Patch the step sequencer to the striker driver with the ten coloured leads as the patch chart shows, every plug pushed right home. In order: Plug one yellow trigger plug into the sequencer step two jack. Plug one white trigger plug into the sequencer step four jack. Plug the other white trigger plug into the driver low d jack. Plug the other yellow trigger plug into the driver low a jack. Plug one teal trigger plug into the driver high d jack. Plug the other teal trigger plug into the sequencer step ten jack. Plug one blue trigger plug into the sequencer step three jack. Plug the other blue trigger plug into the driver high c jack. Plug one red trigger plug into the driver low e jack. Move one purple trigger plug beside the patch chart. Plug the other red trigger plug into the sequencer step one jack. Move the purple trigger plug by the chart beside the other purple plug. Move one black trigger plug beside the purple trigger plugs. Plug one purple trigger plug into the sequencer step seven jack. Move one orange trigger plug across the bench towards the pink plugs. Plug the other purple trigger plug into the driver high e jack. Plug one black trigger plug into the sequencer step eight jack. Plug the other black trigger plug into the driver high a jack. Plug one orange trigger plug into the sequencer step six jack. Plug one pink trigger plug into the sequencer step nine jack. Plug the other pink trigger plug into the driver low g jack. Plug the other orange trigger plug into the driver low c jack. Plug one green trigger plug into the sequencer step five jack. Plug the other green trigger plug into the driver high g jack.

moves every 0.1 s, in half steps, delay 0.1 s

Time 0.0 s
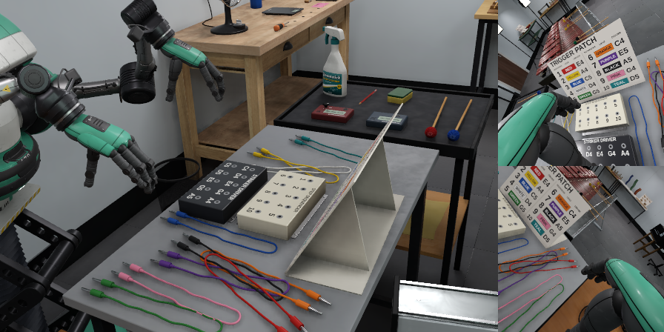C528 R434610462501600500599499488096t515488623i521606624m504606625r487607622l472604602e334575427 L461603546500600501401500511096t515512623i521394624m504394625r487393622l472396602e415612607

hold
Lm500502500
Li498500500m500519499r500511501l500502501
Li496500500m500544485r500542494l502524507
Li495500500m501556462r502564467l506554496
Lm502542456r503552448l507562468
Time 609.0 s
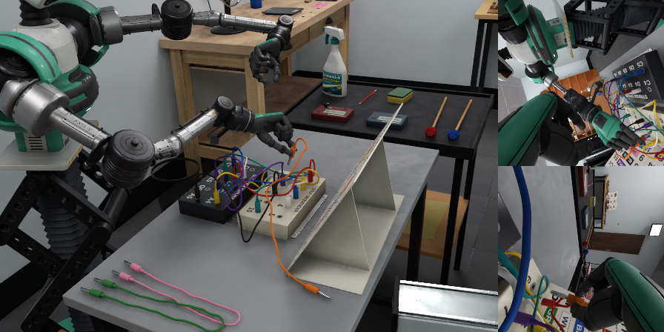C528 R518654574568563463551495586002t515535624i516558625m506545563r490543555l478542551e429618499 L507619618524543413596501527008t515470624i515437625m506457574r490460566l478461559e440580655

hold
R500498500
hold
hold
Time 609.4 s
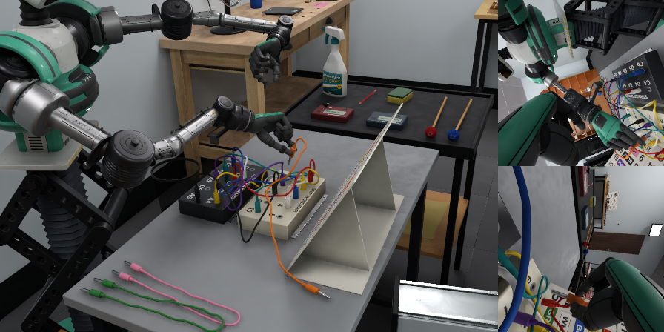C528 R518654574568563463551495586001t516536624i516559626m506545563r490543555l478542551e429618499 L507619618524543413596501527008t515470624i515437625m506457574r490460566l478461559e440580655

hold
R501510504499500498500
R501524509
R500532510499500498500
R500530507
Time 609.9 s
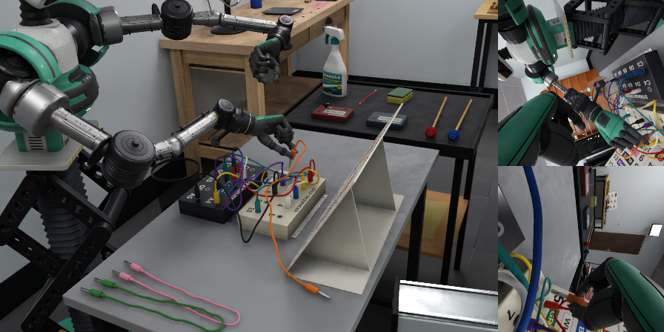C528 R518658575569562463551495586001t516536624i516559626m506545563r490543555l478542551e428620501 L507619618524543413596501527008t515470624i515437625m506457574r490460566l478461559e440580655

R502526503
R505522497
R510514493
R517506489
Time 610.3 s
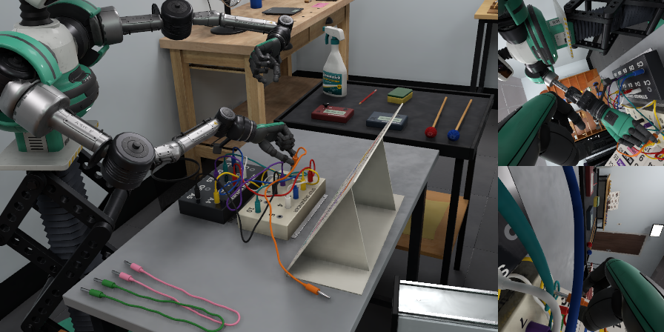C528 R519662575569562463551495586001t516536624i516559626m506545563r490543555l478542551e428621502 L507619618524543413596501527008t515470624i515437625m506457574r490460566l478461559e440580655

R521500488e509490499
R521500488
R519500489
R514498493
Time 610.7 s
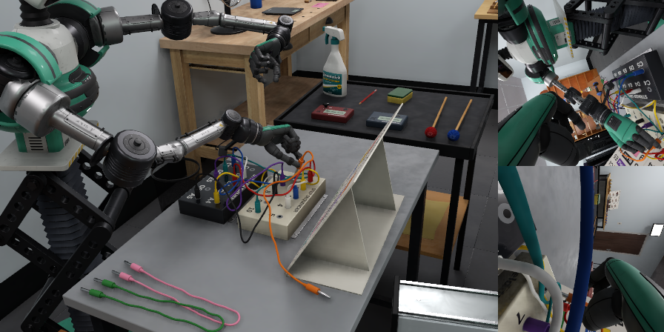C528 R523663573569562463551495586001t516536624i516559626m506545563r490543555l478542551e429620502 L507620618524543413596501527008t515470624i515437625m506457574r490460566l478461559e440580655

R503498498
R491498501
R482498505
R476494507
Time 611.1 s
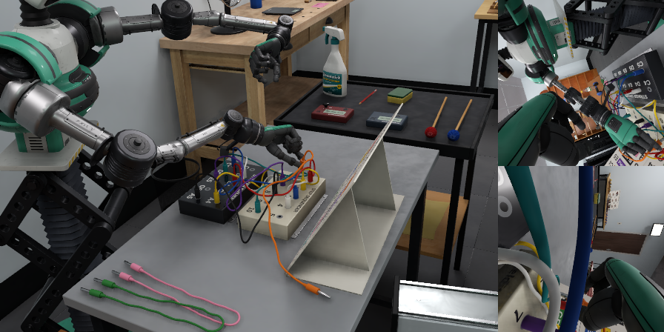C528 R523663573569562463551495586001t516536624i516559626m506545563r490543555l478542551e429619502 L507619618524543413596501527008t515470624i515437625m506457574r490460566l478461559e440580655

R476492504
R481490504
R488492503
hold
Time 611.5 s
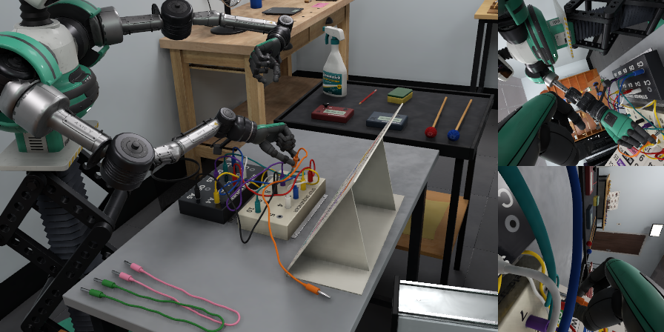C528 R519661574569562463551495586001t516536624i516559626m506545563r490543555l478542551e428620500 L507619618524543413596501527008t515470624i515437625m506457574r490460566l478461559e440580655

hold
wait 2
R499502503499500496500
R497506507499500491500
R491506511
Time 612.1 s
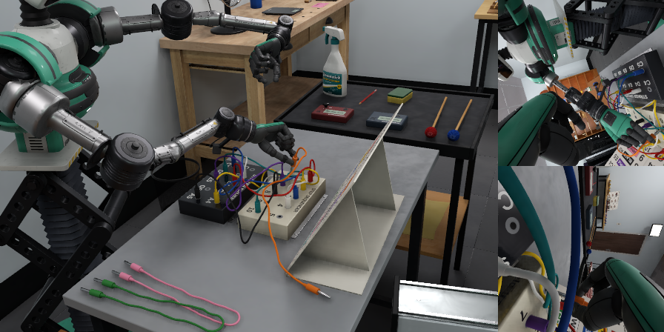C528 R519661574569561463551494586001t516536624i516559626m506545563r490543555l478542551e428621500 L507619618524543413596501527008t515470624i515437625m506457574r490460566l478461559e440580655

R486504515t500512496i502486495
R483500514
R481500515
R482500512
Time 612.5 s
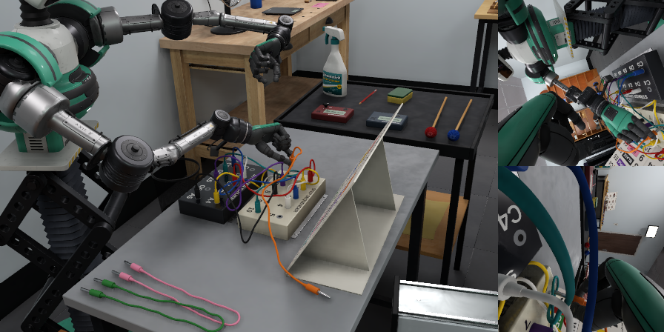C528 R517662577571559462551493586001t516536624i516559626m506545563r490543555l478542551e427623502 L507619618524543413596501527008t515470624i515437625m506457574r490460566l478461559e440580655

R483500511
R488500508
hold
R504498495
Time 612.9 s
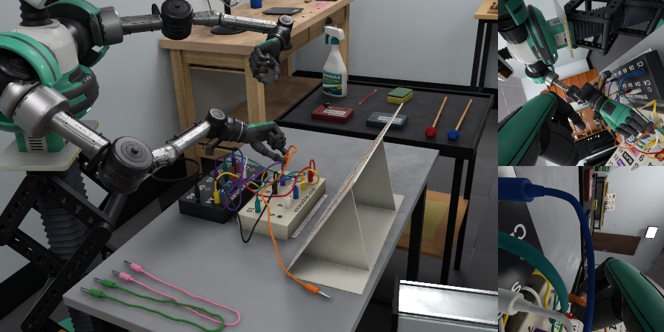C528 R513662579571559462551493586001t516536624i516559626m506545563r490543555l478542551e426624503 L507619618524543413596501527008t515470624i515437625m506457574r490460566l478461559e440580655

R511496488
R516496481
R518496480
R518494483
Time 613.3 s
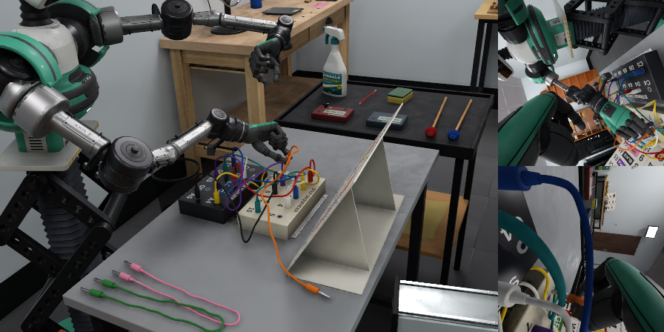C528 R515662577571559462551493586001t516536624i516559626m506545563r490543555l478542551e426623502 L507619618524543413596501527008t515470624i515437625m506457574r490460566l478461559e440580655

R515492487
R509494492
hold
hold
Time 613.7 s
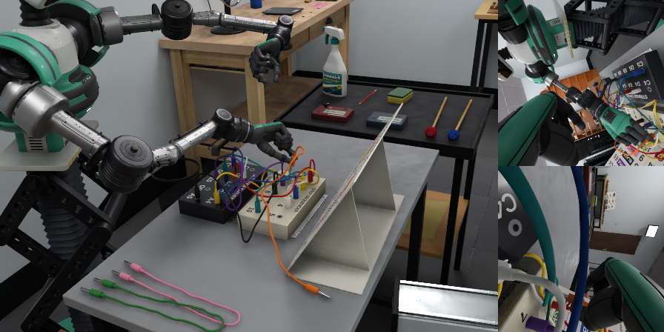C528 R518661574571559462551493586001t516536624i516559626m506545563r490543555l478542551e427622500 L507619618524543413596501527008t515470624i515437625m506457574r490460566l478461559e440580655

hold
R494500502
R488500503499500498500e501498497
R487502502
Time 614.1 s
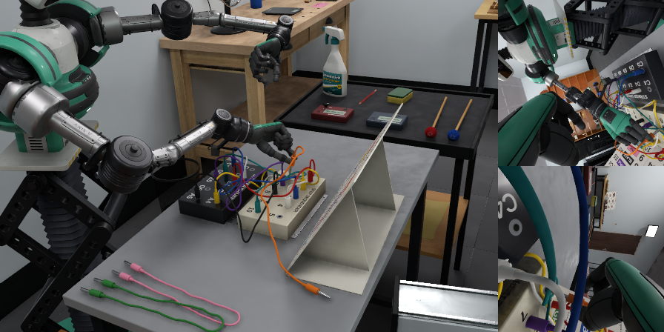C528 R518661574571559462551493586001t516536624i516559626m506545563r490543555l478542551e427622500 L507619618524543413596501527008t515470624i515437625m506457574r490460566l478461559e440580655

R488504501
R496508498
R504508495
R513504491
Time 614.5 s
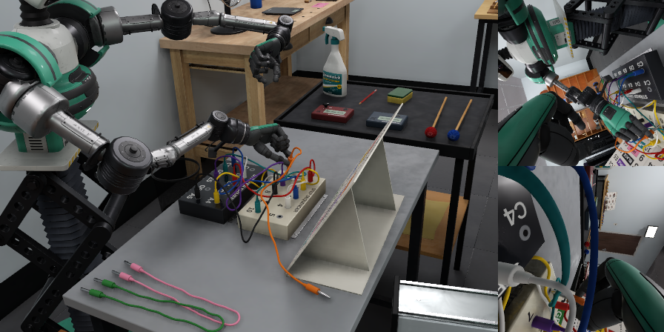C528 R516662574572559462551493586001t516536624i516559626m506545563r490543555l478542551e426622500 L507619618524543413596501527008t515470624i515437625m506457574r490460566l478461559e440580655

R518502490
R520498491
R520500491
R522500490
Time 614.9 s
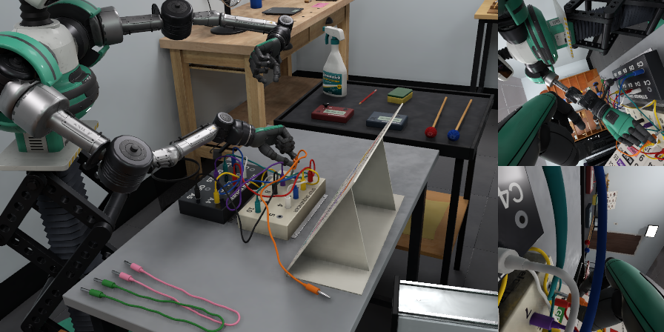C528 R520662572571559462551493586001t516536624i516559626m506545563r490543555l478542551e427622500 L507619618524543413596501527008t515470624i515437625m506457574r490460566l478461559e440580655

R522500490
R516498491502500499500
hold
R498500501
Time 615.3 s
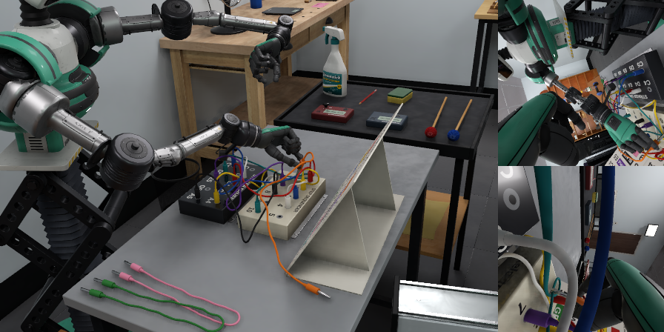C528 R524662571572559462551493586001t516536624i516559626m506545563r490543555l478542551e428621500 L507619618524543413596501527008t515470624i515437625m506457574r490460566l478461559e440580655

R489500505
R481498511
R477498513
R479498515
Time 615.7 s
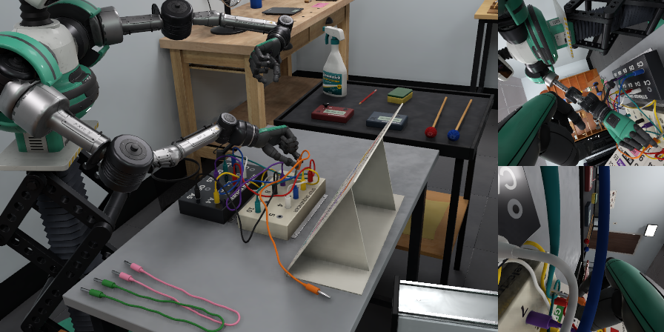C528 R521662572572559462551492586001t516536624i516559626m506545563r490543555l478542551e427621500 L507619618524543413596501527008t515470624i515437625m506457574r490460566l478461559e440580655

R483498514
hold
R497498502
hold
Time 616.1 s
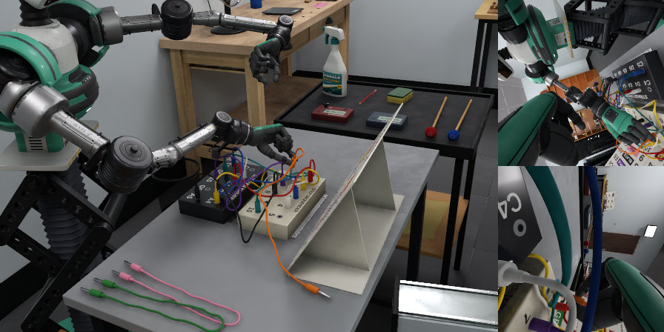C528 R518662574572559462551493586001t516536624i516559626m506545563r490543555l478542551e427622501 L507619618524543413596501527008t515470624i515437625m506457574r490460566l478461559e440580655

hold
R500502500
R499504498
R499506498
R500506500
R500508500
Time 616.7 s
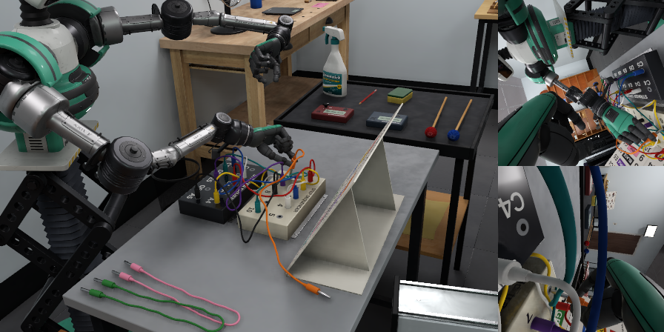C528 R518663574572559462551493586001t516536624i516559626m506545563r490543555l478542551e426623500 L507619618524543413596501527008t515470624i515437625m506457574r490460566l478461559e440580655

R498506501
hold
hold
hold
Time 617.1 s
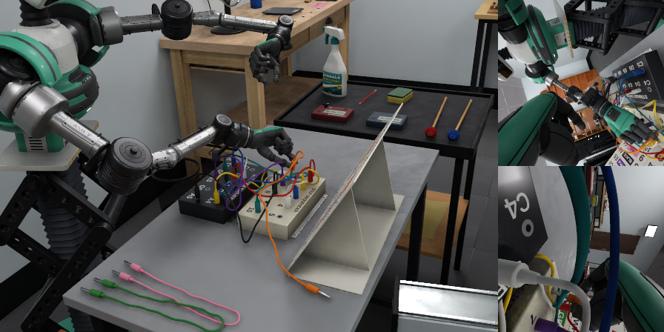C528 R518664574572559462551493586001t516536624i516559626m506545563r490543555l478542551e426623501 L507619618524543413596501527008t515470624i515437625m506457574r490460566l478461559e440580655

hold
R497502502
R493504505
R490504507
R487502506
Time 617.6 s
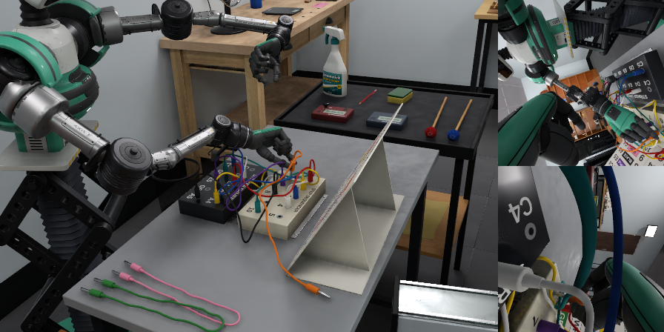C528 R517665575572559462551492586001t516536624i516559626m506545563r490543555l478542551e426623501 L507619618524543413596501527008t515470624i515437625m506457574r490460566l478461559e440580655

R489506505
R492508503
R495512503
R497512499
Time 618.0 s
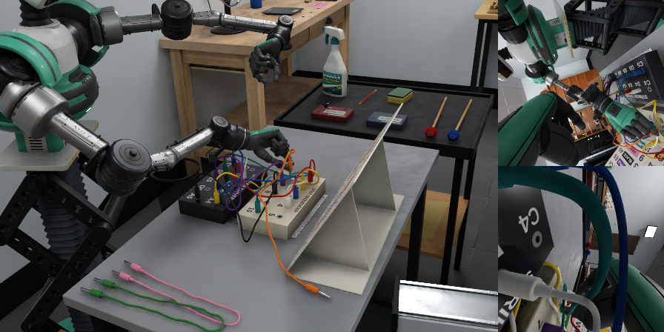C528 R516666576572558462551492586001t515536624i516559626m506545563r490543555l478542551e425624501 L507619618524543413596501527008t515470624i515437625m506457574r490460566l478461559e440580655

R499510498
hold
hold
hold
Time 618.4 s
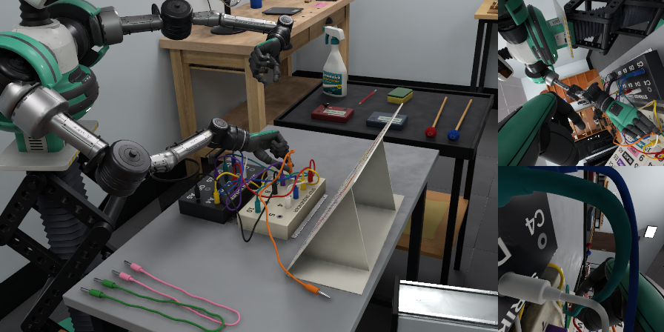C528 R516667576572558462551492586001t514536623i516559626m506545563r490543555l478542551e425625502 L507619618524543413596501527008t515470624i515437625m506457574r490460566l478461559e440580655

Rt502509497i502489496
R500500500t501503499i501496499
Rt500499500i500501500
R499500498498500501500t500499500
R501498497496500505500t500498500i500502500
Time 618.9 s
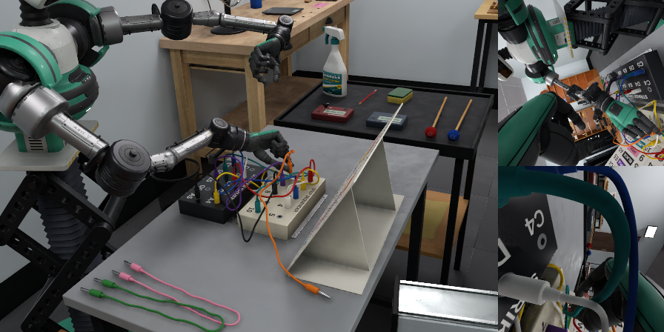C528 R516667576572559462551492586003t515535624i516560626m506545563r490543555l478542551e425625502 L507619618524543413596501527008t515470624i515437625m506457574r490460566l478461559e440580655

R502496499495500506500e514484503
R501494502493500507500i500501500
R501494502493500507500
R500496500495500506500i499501500m500500502r500499502l500499501
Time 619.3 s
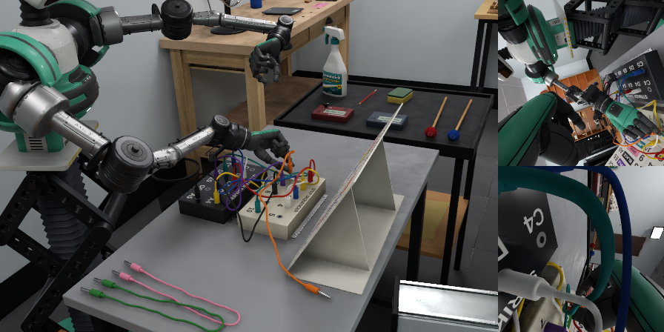C528 R516667576569560460551498586006t515533624i516562626m506545562r490543555l478542551e427622503 L507619618524543413596501527008t515470624i515437625m506457574r490460566l478461559e440580655

Rt500499501m500499507r500498506l500498505
Rt500498501m500499505r500498504l500499504
Rm500499507r500497504l501499506
Rt501503500i501496500m500499507r500499506l501499505
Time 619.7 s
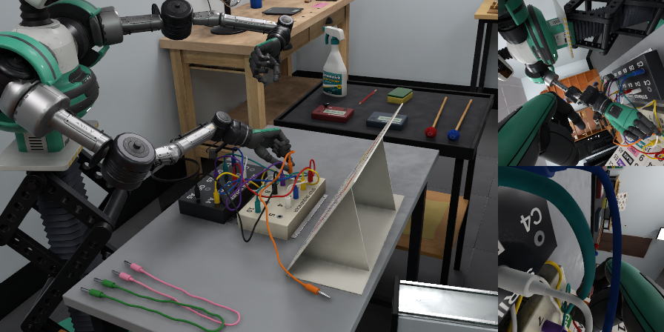C528 R516666576568561459551501586007t514532624i515563626m506544568r490541560l478540554e428622503 L507619618524543413596501527008t515470624i515437625m506457574r490460566l478461559e440580655

Rt501506500i501493500
hold
Rt500503500i500498499
Rt501514495i502484494m500500499r500500499l500500499
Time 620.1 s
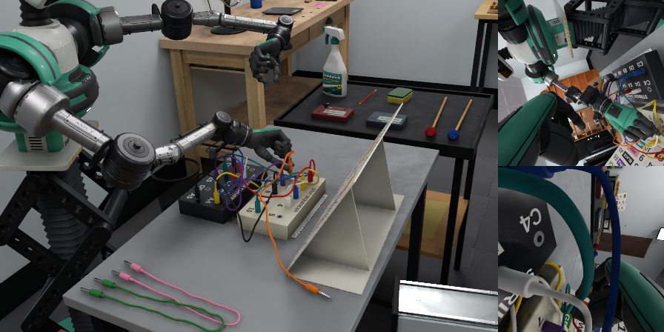C528 R516666576568561459551501586002t515534625i516560627m506543574r490540566l479539559e428622503 L507619618524543413596501527008t515470624i515437625m506457574r490460566l478461559e440580655

Rt503528488i505471486m500500497r500500497l500500498
Rt505537480i508462478l501500497
Rm500500497r500500497l501501497
Ri508462478m500500497r500500497
Rm500500497l501501498
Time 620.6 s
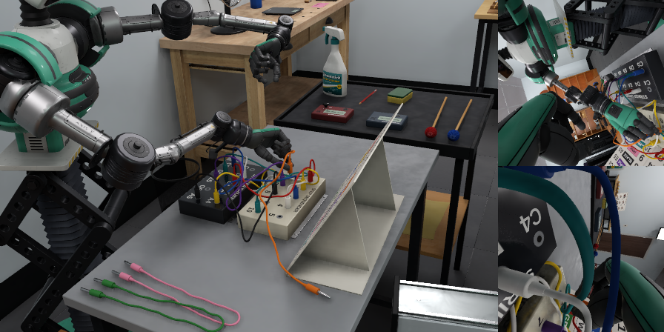C528 R516666576568561459551501586000t515537624i516559626m507543572r490540563l479539557e428622503 L507619618524543413596501527008t515470624i515437625m506457574r490460566l478461559e440580655

Rm500500497r500500497l500500498
hold
R500504500i508461477m500500497r500501497l500500498
R500510500
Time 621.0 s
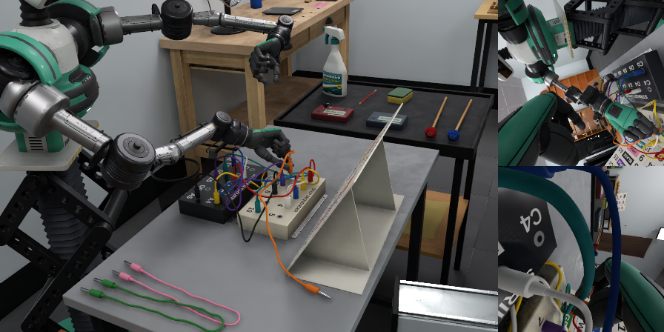C528 R516666576568561459551501586000t515537624i516559626m507544568r490540559l479540554e428622503 L507619618524543413596501527008t515470624i515437625m506457574r490460566l478461559e440580655

R499516498
R499520498m500500497r500501498l500501498
R501524497
R501526497
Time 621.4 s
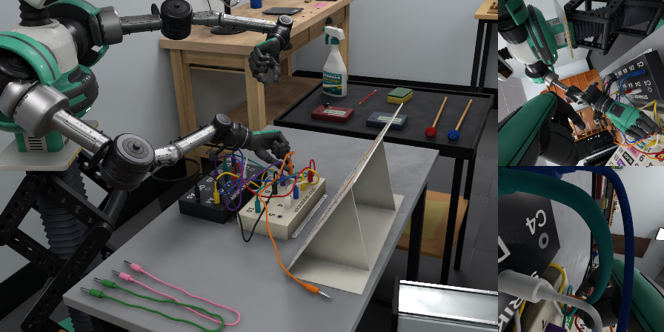C528 R516668576569560459551500586000t514537624i516559626m507544565r490541557l479540552e427622504 L506619618524543413596501527008t515470624i515437625m506457574r490460566l478461559e440580655

R502530496m500501499r499501499l500501499
R502532496
hold
R503520493t510536481i508463479m500501499r500501500
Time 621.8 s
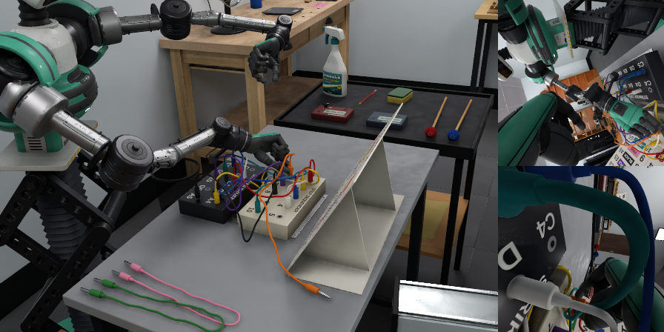C528 R515670576569560459551500586000t511537623i516557625m507545563r490542556l478542551e427623504 L506619618524543413596501527008t515470624i515437625m506457574r490460566l478461559e440580655

R503518493
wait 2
Rt511536481i508464479
R503520493
R503522493
R503522493
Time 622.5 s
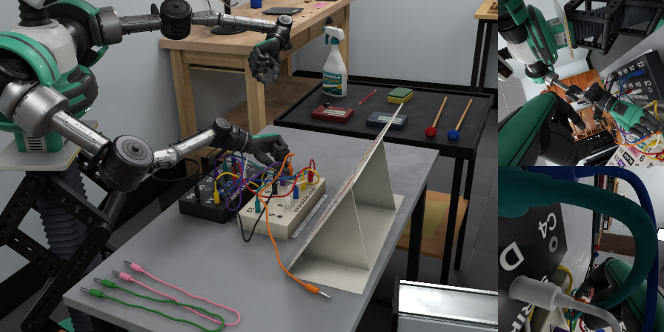C528 R515670576569560459551500586000t511537624i516557625m507545562r490543556l478542551e426624504 L506619618524543413596501527008t515470624i515437625m506457574r490460566l478461559e440580655

hold
Rt512537480
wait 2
R503518493
R503520493
hold
R503522493
hold
Rt508536481i508464478
